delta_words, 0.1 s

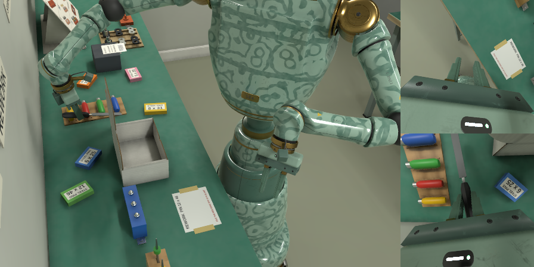R -392 890 1118, 18 98 10, 49 0 -87, 18. L 210 839 743, -19 91 -37, -88 1 47, 29. Base. Camera 984, 2 65 76, 100 -3 0

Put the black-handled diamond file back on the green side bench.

R right 6 down 16 near 17 tipaway 0 close 18 L right 0 B500500500
